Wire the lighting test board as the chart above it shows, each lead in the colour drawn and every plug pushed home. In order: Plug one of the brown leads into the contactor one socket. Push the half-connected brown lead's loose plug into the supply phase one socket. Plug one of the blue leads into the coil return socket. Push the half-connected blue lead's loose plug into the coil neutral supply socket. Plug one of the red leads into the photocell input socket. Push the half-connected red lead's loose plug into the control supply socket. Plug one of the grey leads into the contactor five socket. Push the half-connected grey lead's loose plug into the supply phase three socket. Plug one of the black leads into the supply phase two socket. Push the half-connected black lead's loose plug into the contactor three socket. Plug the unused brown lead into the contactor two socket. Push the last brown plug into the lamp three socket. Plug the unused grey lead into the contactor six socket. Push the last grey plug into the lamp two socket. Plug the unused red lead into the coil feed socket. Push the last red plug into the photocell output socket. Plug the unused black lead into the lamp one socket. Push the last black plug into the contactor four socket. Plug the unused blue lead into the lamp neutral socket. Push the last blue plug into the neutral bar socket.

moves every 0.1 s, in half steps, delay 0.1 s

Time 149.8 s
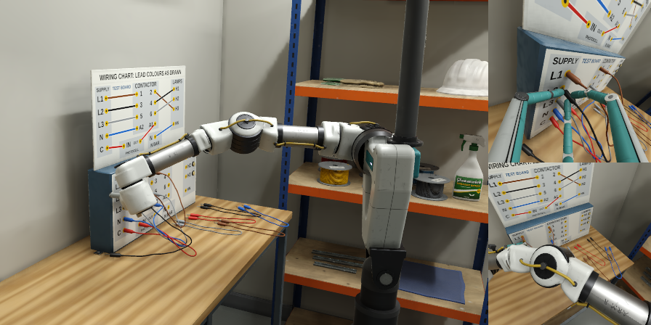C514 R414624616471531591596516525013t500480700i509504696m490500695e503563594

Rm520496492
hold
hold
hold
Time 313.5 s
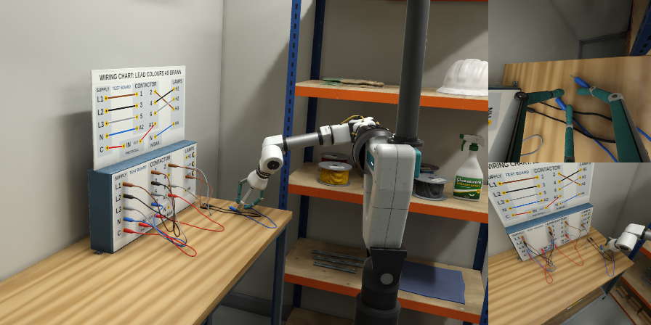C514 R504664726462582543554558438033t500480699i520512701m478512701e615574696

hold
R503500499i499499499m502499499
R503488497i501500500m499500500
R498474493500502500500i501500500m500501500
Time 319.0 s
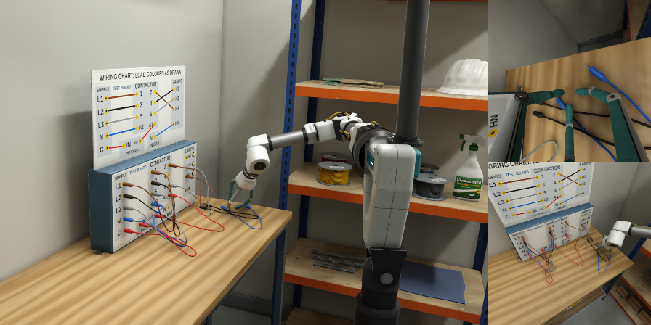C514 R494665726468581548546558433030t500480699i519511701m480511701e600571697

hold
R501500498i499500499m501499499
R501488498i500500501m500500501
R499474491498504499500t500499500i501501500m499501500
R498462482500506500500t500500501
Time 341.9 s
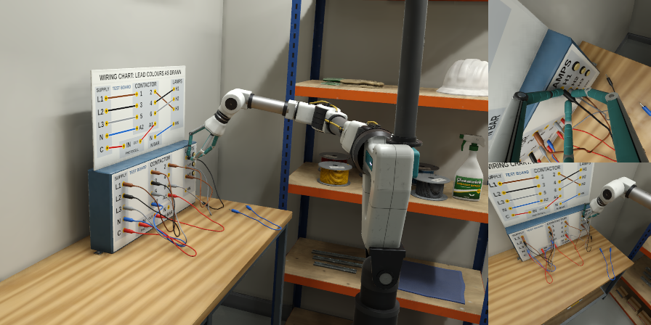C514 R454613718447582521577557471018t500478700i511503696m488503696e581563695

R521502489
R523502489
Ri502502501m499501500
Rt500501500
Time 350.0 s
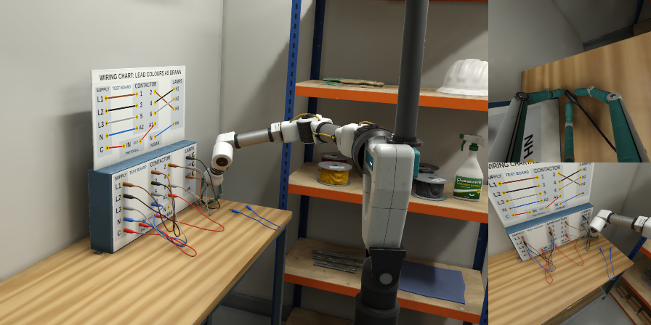C514 R463665739472582550541557429025t500480700i517508699m483508699e567573692

Ri500503501
hold
Ri501504501m500504501
hold
Ri501505501
R503504499i488495500m511495500
Ri476488491m523488491
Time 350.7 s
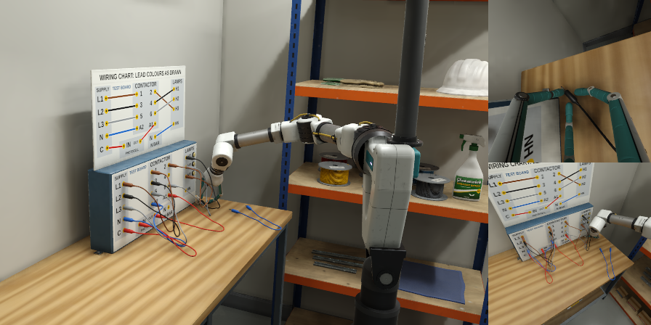C514 R463665739472582550541557429026t500480700i517508699m483508699e567573692

Ri479489491m521489491
Ri485497493m516497493
Rt500499500i486501495m515501495
Rt500498500i486502496m514502496
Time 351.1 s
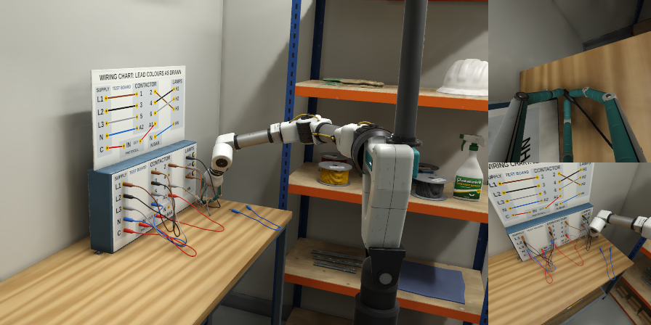C514 R463667739472582550541557429014t500479700i510500697m490500697e567574692

Rt500501500i485499495m514499495
hold
hold
hold
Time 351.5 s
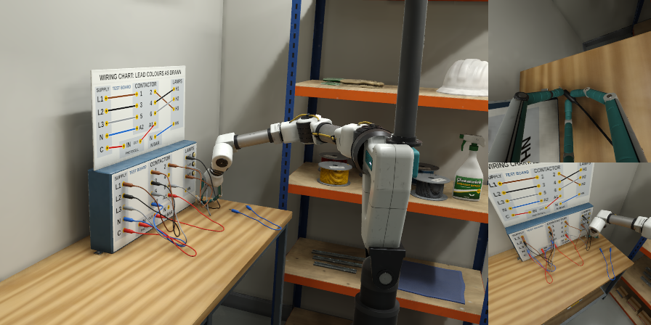C514 R463666739472582550541557429014t500480700i510502697m490503697e567573692

R527480480500496500500
R552462464501492498500
R580438450505486493500
R593422445510482484500
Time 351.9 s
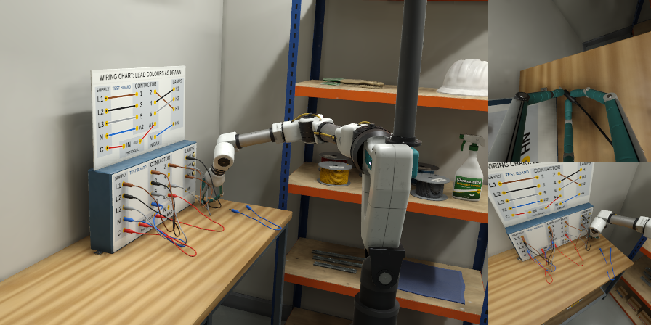C514 R466665737471582550542557430014t500480700i510502697m490503697e571572693

R589410437517478476500
R579404429521476472500
R566400418524476468500
R553400409525476467500
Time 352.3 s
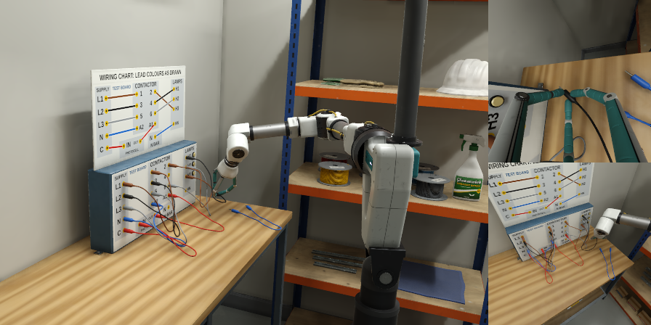C514 R480652728473581553555558440014t500480700i510502697m490503697e586569696

R537400399527476467500
R522404393529476468500
R508408386530478471500
R493414380531478473500
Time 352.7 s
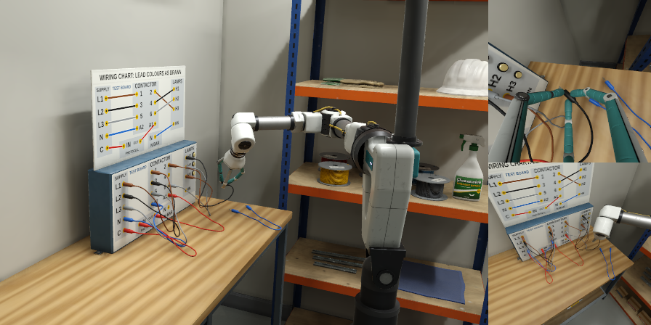C514 R487636714479577561572554457014t500480700i510502697m490503697e587567696

R476424378531478473500
R459434379533476474500
R440450380533476474500
R422466386534476476500e354450434
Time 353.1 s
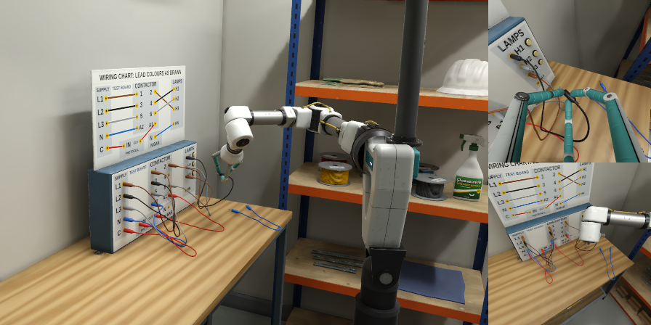C514 R485623695481568571584548476014t500480700i510502697m490503697e572563693

R404486403534476478500e354444421
R390500423535476481500e358432405
R381516454535476481500e375450405
R377528482536476483500e392478411
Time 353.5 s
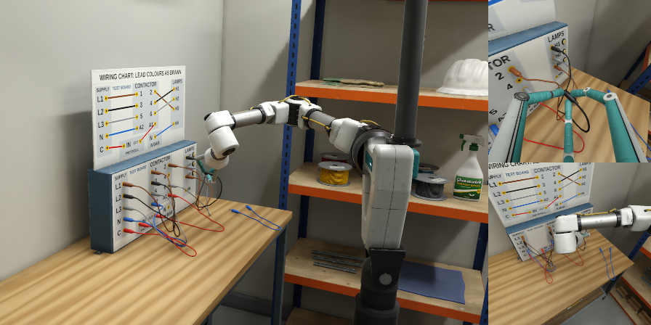C514 R470619680479556580592539497014t500480700i510502697m490503697e547555681

R394532510531480486500e427500437
R418528527525484490500
R447516529515488495500
R467508520
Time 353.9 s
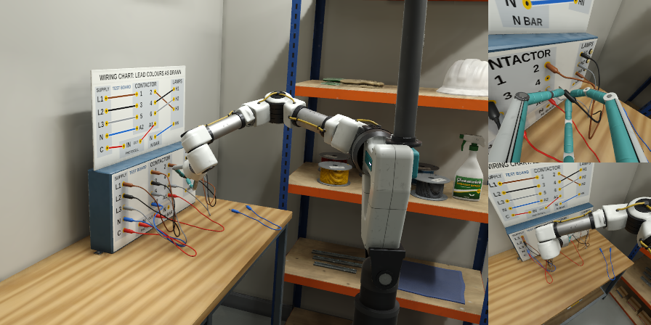C514 R451623679474543587595530513014t500480700i510502697m490503697e532552668

R482500508
R490498503
R494498500
hold
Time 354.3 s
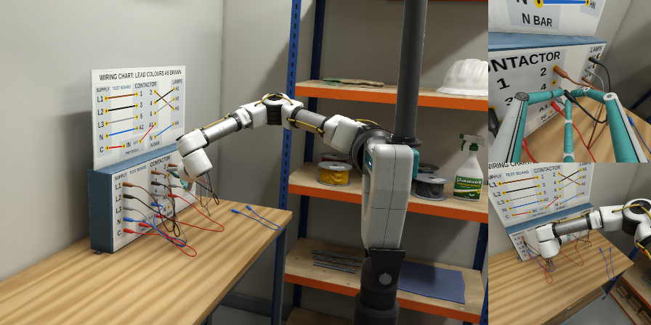C514 R446624682472541587594528517014t500480700i510502697m490503697e531553667

hold
R501496498
hold
hold
hold
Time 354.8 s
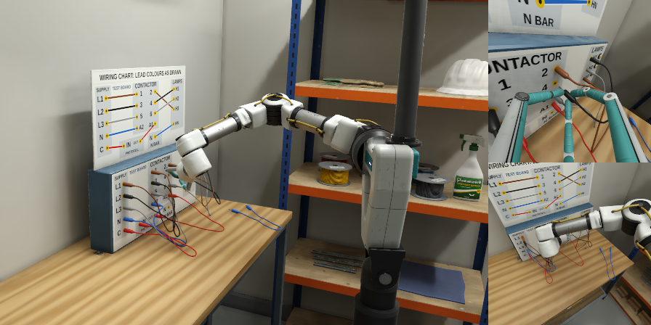C514 R446624683472541587594528517014t500480700i510502697m490503697e531553667

hold
R503496499
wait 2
R495496502499500497500
R488494504499498497500
R481494506499498497500
R481494506499498497500
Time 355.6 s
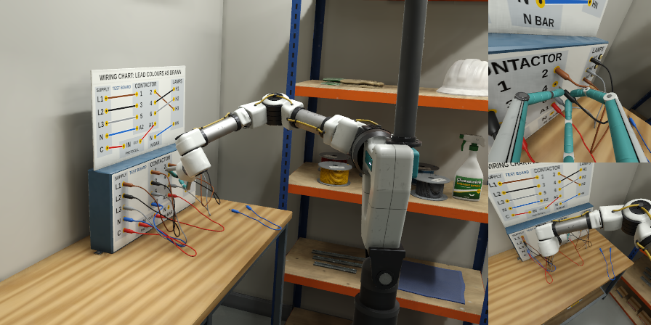C514 R444624683472541587595527518014t500480700i510502697m490503697e530553667

R482496504
R482496502
R482496502
R482494502
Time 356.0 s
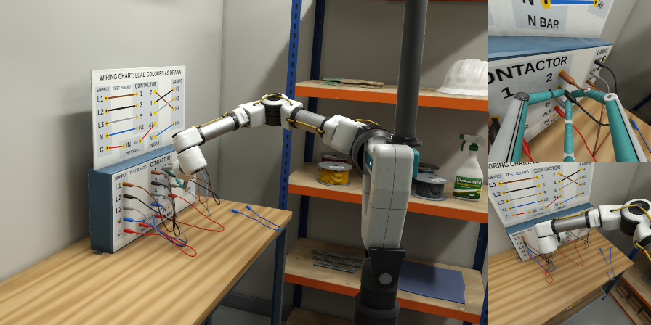C514 R442624684472542586595527518014t500480700i510504697m490504697e530553666

R485494499
hold
hold
R492496497
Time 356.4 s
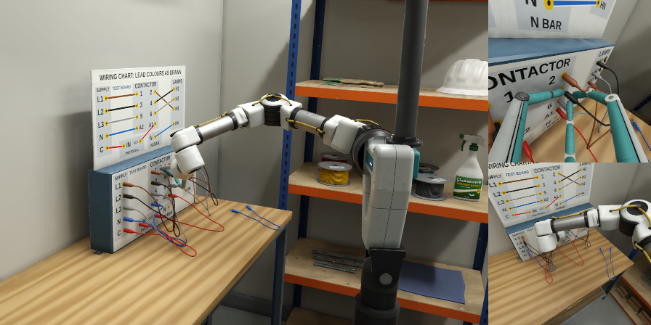C514 R440623685472542586595527518017t500480700i510507698m490507697e529554665

hold
R494496498
hold
hold
Ri479485489m522486489
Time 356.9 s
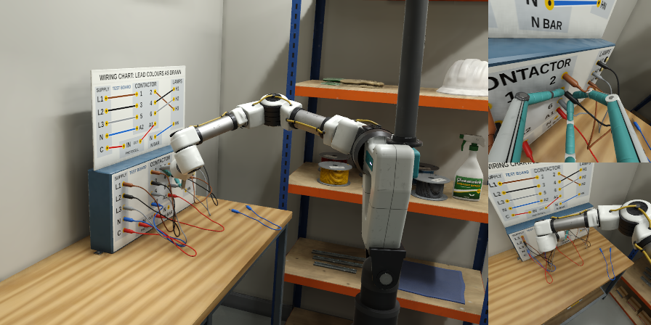C514 R440623685472542586595527518017t500480700i510508698m490508697e529554665

hold
Ri479486490m521487490
Ri479490491m520491492
hold
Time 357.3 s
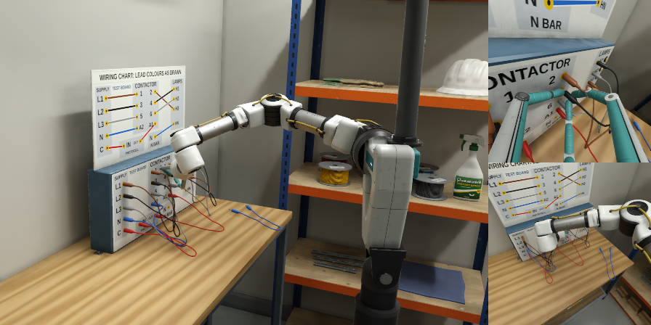C514 R440623685472542586595527518015t500480700i510505696m490504696e529554665

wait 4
R492496499
R489496500
hold
hold
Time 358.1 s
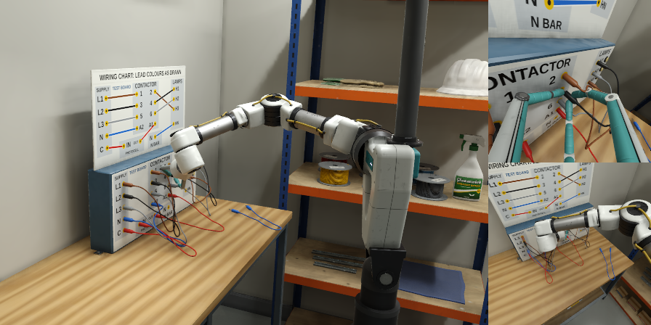C514 R440623685472542586595527518015t500480700i510505696m490505696e529554665

hold
hold
hold
hold
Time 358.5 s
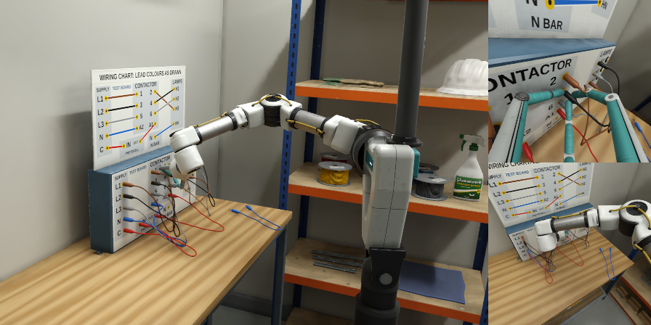C514 R439624685472542586595527518015t500480700i510505696m490504696e529554665

hold
hold
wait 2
Rt500501499i487494495m513495496
R499496496t500498500i511507504m490508504
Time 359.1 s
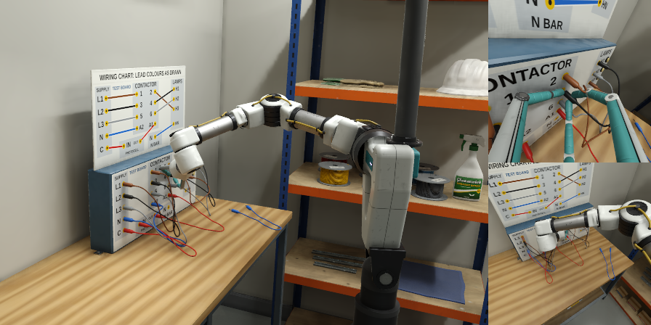C514 R439624685472542586595527518015t500480700i510505696m490504696e529554665

R504496495t500497499i513508504m488510504
R510496495t500498500i513507504m487510504
R515498495t500497500i509503501m496503501
R521498495m502498499
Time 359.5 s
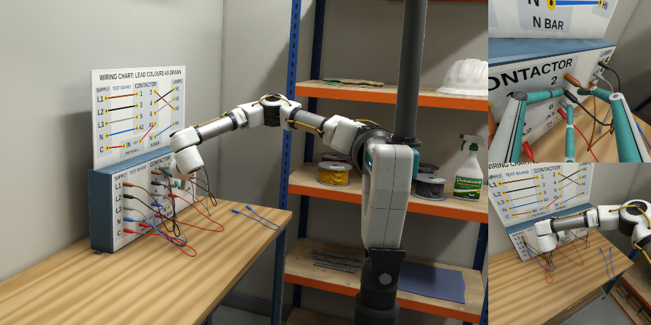C514 R439624685471542586595527518036t500478699i522514701m478514701e529554665

R525498494501502503500t500500501i502500500
R527498495t500501500i496498499
R525498494501504504500i494497499
R519498494i495497499
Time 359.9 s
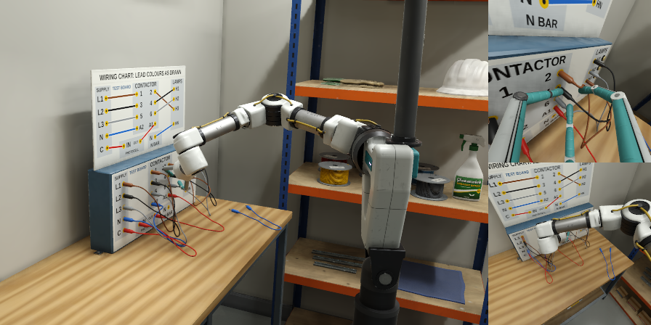C514 R443624684472542586594528518034t500478700i523513700m481511699e530554667

hold
Ri499499500
hold
hold
Ri482490497m517490497
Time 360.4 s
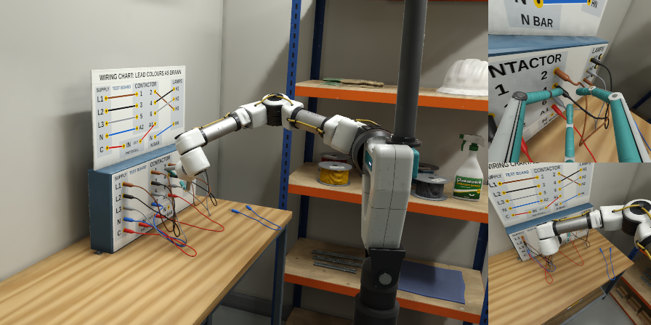C514 R445624684472541587594529517032t500477700i519511700m481511699e531554667

hold
Ri484491497m516491497
hold
Rt500502500m507496498
hold
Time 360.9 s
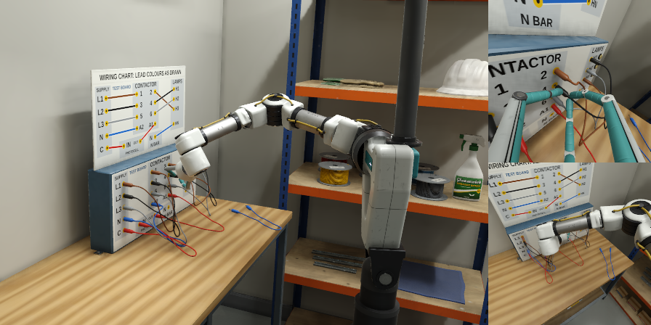C514 R445624684472541587594529516012t500477700i506503698m493504698e531554667

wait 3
R493496502
R483496505
R476496506
R474496507
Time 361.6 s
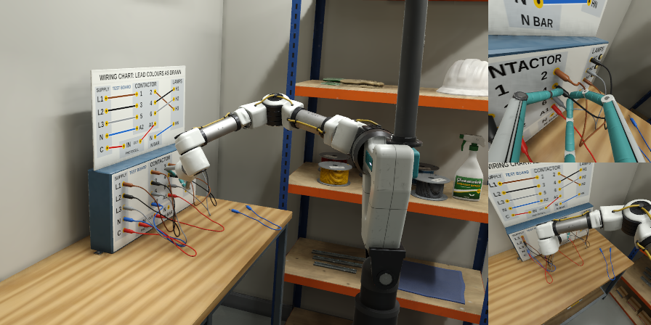C514 R444624684473541587594529516012t500479699i506505699m493506698e530554667

R476498508
R483498506i492491496m508491497
Ri488484493m514483493
Ri484477489m515477491
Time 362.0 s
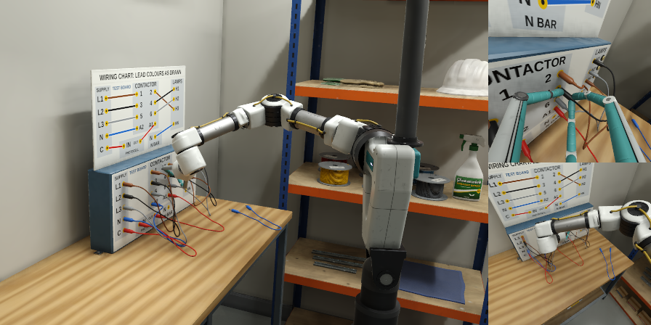C514 R442624685473542587595528516015t500479699i506508699m493509699e529554666

Ri485474488m515474489
Ri485474488m515474488
Ri484477488m516477488
hold
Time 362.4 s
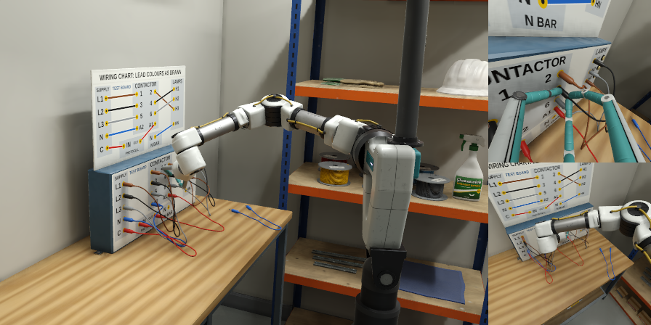C514 R442624685473542587595528516012t500474700i506500697m494501697e529555666

R486496503
R485496505
hold
hold
hold
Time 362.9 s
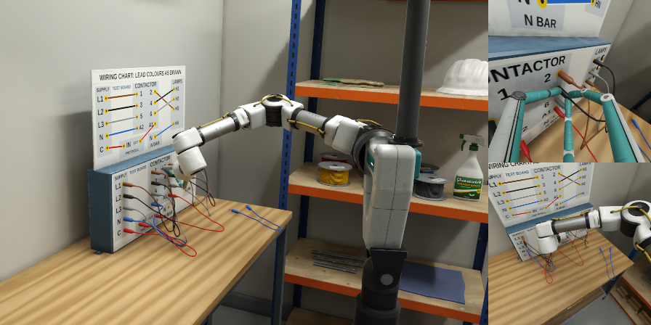C514 R442624685473542587595528516012t500474700i506499697m494500697e529555666

hold
R488496504t500507499i514513503m487512503
R493496502t500508499i516515503m484514503
R500496500t500509499i518516503m483514503
R515498495i507506502m493505501
R522496493i498498500m502498500
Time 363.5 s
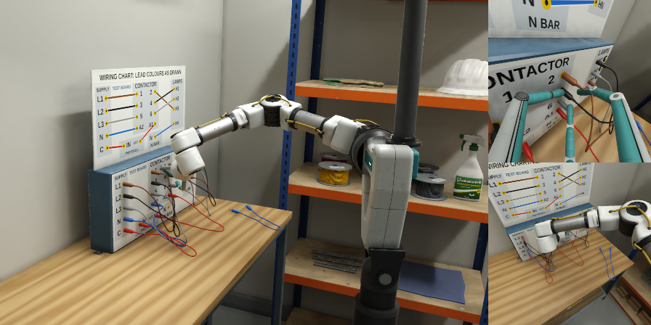C514 R441624685472541587594529517034t500481700i522514700m478514700e529554666

R524494486m505496499
R539488470492504504500i496497499
R559482449483506506500
R582478434472510511500t500500499i499499500
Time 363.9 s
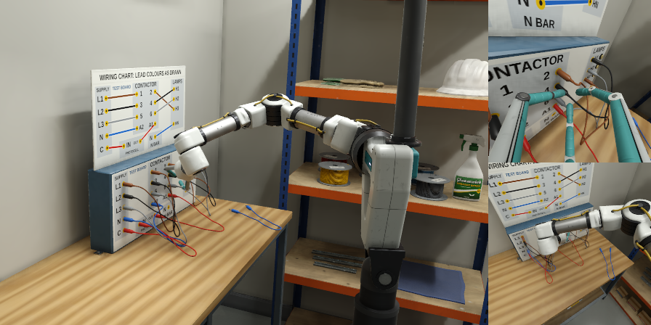C514 R445623682472543586594530516026t500484699i518511699m482511699e531554667

R601480433465512515500t500497500e554486545
R618488452462514518500e577492562
R627500478459514519500t500497501
R630512511459516519500
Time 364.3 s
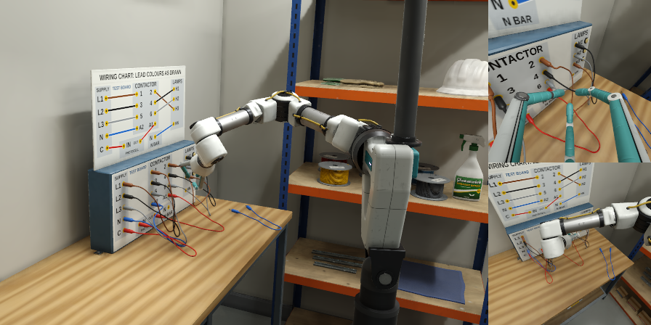C514 R461622673473556578592540503026t500481699i517510699m483511699e539551674

R626522540459516519500
R618530560460516522500
R611534575460516522500
R604540583461514524500
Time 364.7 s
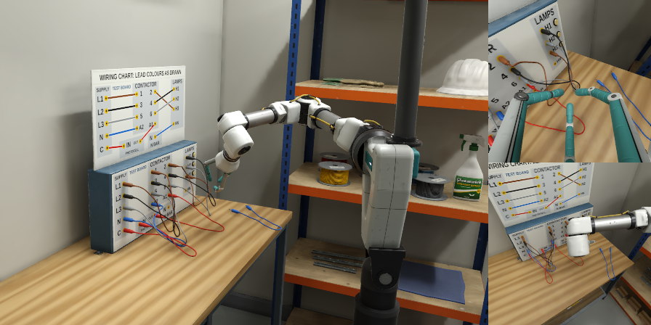C514 R483628680471571564585550483027t500480700i517510699m483511699e569558692

R597546589461514524500
R584558590463514525500
R573570593463514525500
R560582592465514526500
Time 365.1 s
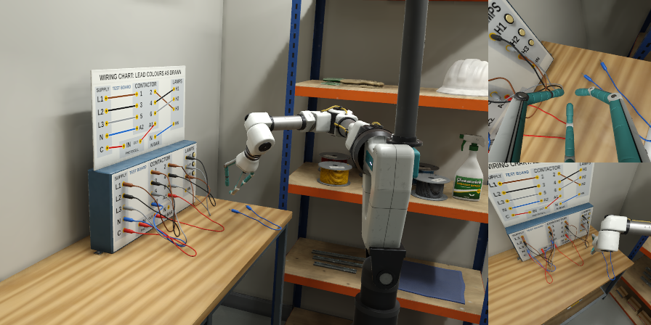C514 R495636692466578552577555468027t500480700i517510699m483510699e593566697

R550586591464514527500e645556481
R539580580470512525500
R525568565475510521500
R513546541
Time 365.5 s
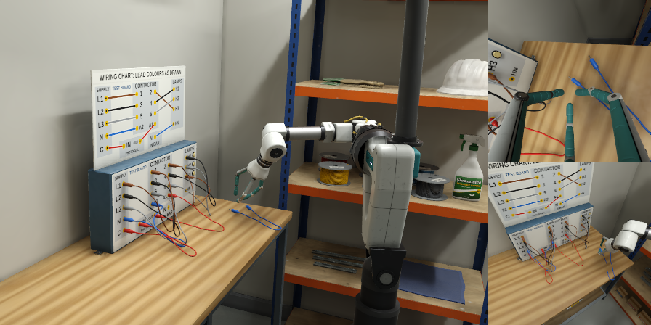C514 R502650706459582539566557451027t500480700i517510699m483510699e617575695

R505526521493504506500
hold
R502502501
hold
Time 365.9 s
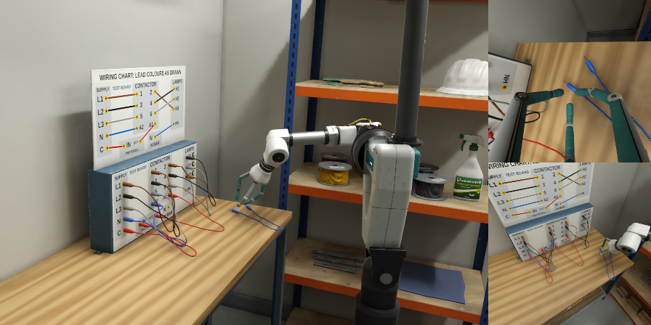C514 R503655710456582537563557447027t500480700i517510699m483510699e622577694

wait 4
R499496496
hold
hold
hold
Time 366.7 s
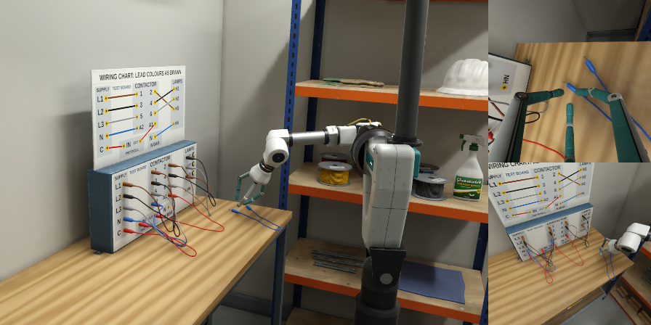C514 R503655710456582537563557447027t500480700i517510699m483510699e622577694

hold
R491514512
R483530524
R478544530500498500500
R480548525
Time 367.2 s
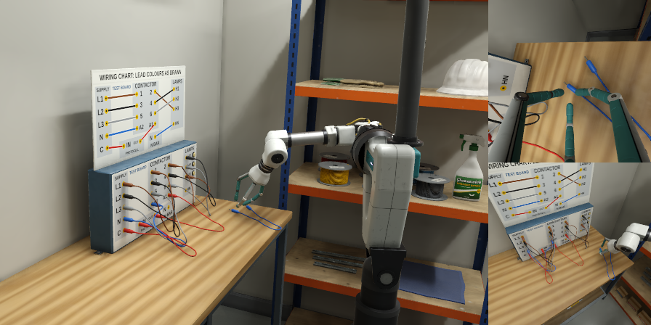C514 R502657712456582537563557447027t500480700i517510699m483510699e620576695

R488544515
R495538507
R499524502
R501512498
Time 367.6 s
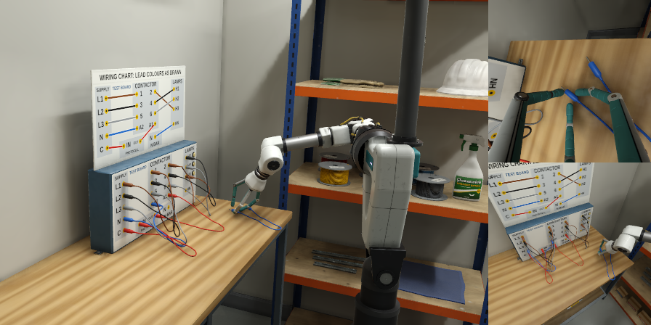C514 R499665715456582536563557448027t500480700i517510699m483510699e615575696

hold
Ri500503501m499502501
hold
Ri500504501m499503502
Ri476489491m523488491
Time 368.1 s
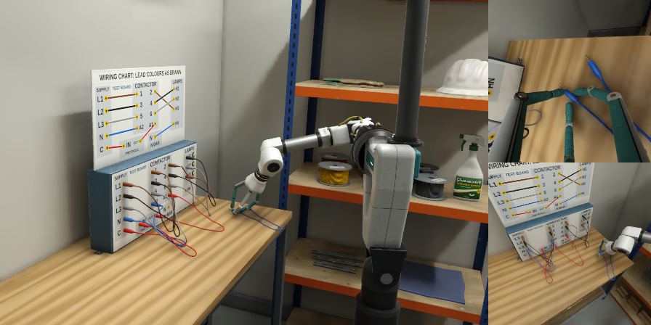C514 R499666715456582536563557448025t500480700i517507699m483508698e614575696

Rm523488490
Ri480490491m520490491
Ri484497494m516498494
Ri485499495m515501496
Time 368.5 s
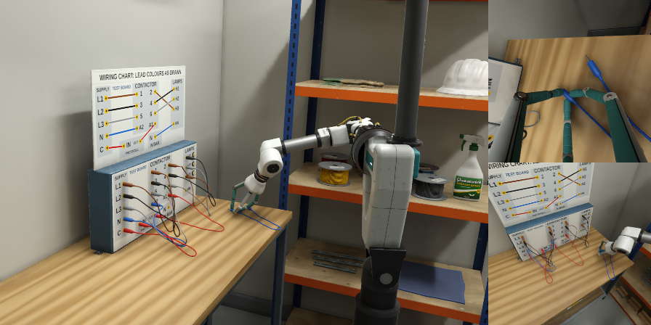C514 R499667715456582536563557448014t500479700i510501696m490500695e614575696

Ri485500495
Rm514501496
hold
hold
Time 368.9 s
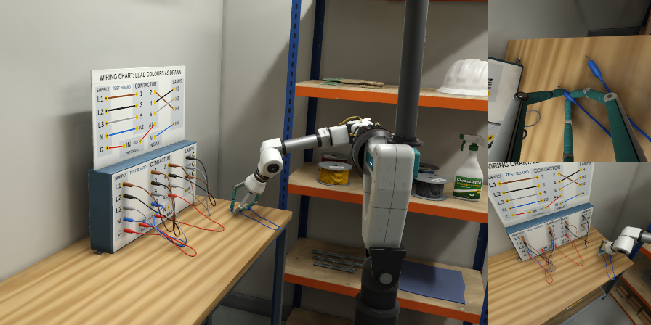C514 R499666715456582536563557448014t500479700i510502696m490502696e614575696

hold
R497470501499498502500
R492448505497494503500
R483438513488490510500e528512493
R473444520477488517500e528516493
R463458525468486522500
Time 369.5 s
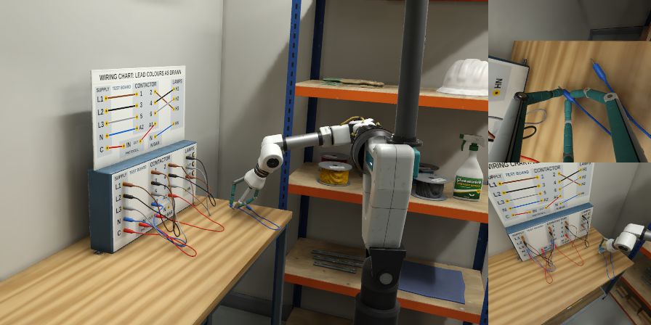C514 R497661716454582534564557448014t500479700i510502696m490502696e617575696

R456468527465486526500
R451476523464488527500
R446482519464488527500
R443488515464488527500
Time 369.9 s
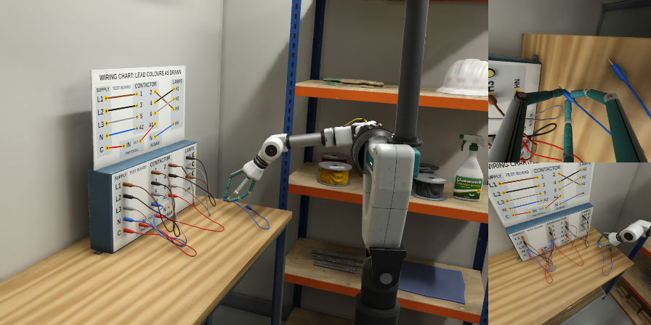C514 R489655719441580512561554441014t500479700i510502696m490502696e617577695

R442492513465488526500
R443496509463490525500
R446498508464490523500
R445498510464490523500
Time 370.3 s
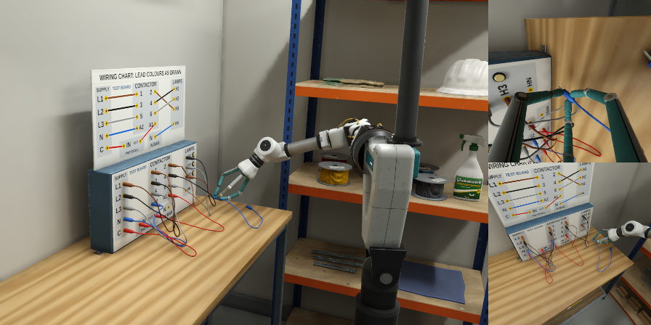C514 R478655719431572491558548435014t500479700i510502696m490502696e609575697

R445500512464490523500
R444496514462490522500e392498499
R442492513462490522500e390520492
R451484501462490522500e402536489
